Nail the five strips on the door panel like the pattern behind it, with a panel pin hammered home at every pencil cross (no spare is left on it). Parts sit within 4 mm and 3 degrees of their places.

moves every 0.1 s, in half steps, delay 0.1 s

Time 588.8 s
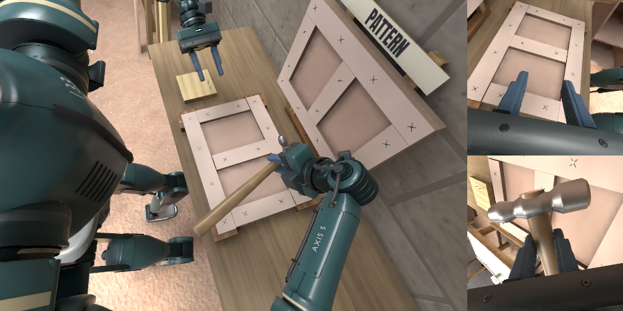C564 R537624302463584539561554442023e517586218 L496616366534558426409500459045e405575424

R507502438477466479500
R508502428483462479500
R509500422487458480500
R509500420492458483500
R512498417496456483500
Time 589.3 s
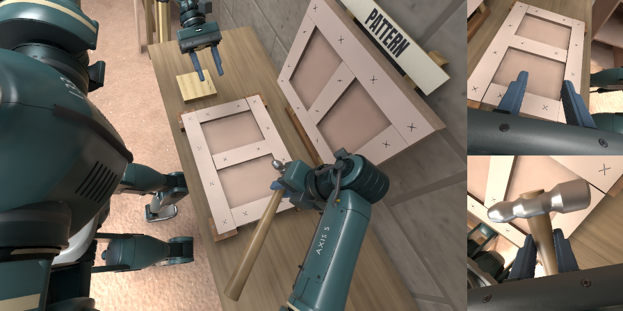C564 R539625284469594516585535462023e516580212 L496616366534557426409500459045e405575424

R510500415498456484500
R510498413498456484500
R510498415500456486500
R512498415500454486500
R512498417498454486500
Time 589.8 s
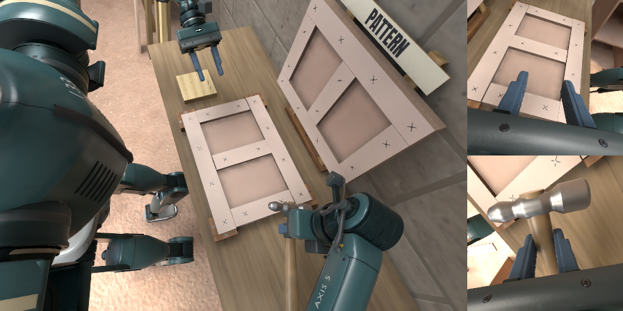C564 R542625261478597504598522501023e510579198 L496616366534557426409500459045e405575424

R512496415498454486500
R512496417500456486500
R512498417500456486500
R511500421500454486500e461492450
R512502427500452488500e462492456
